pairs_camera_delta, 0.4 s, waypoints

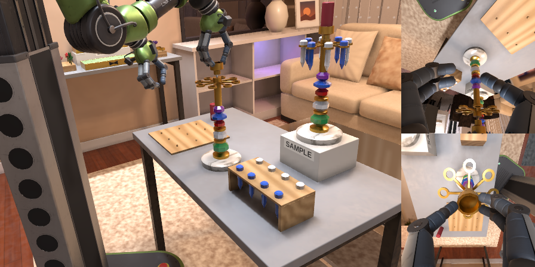R 49 -227 1028, 9 94 32, -82 25 -52, 33, tips 0 -25 145, 12 25 146, -12 25 146. L -135 -156 1095, 37 90 22, 43 -38 82, 36, tips 0 27 129, 12 -26 131, -12 -26 131. Base. Camera 538, -7 -92 -39

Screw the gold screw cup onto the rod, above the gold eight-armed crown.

R: position x=-2 y=-8 z=-4 rotation rx=+0.1 ry=+0.0 rz=+0.0 grip=-15 thumb thumb_x=+0 thumb_y=+11 thumb_z=-3 index index_x=+0 index_y=-10 index_z=-3 middle middle_x=+0 middle_y=-9 middle_z=-2 | L: position x=+0 y=+0 z=+0 grip=+1 thumb thumb_x=+0 thumb_y=+0 thumb_z=+0 index index_x=+0 index_y=+0 index_z=+0 middle middle_x=+0 middle_y=+0 middle_z=+0
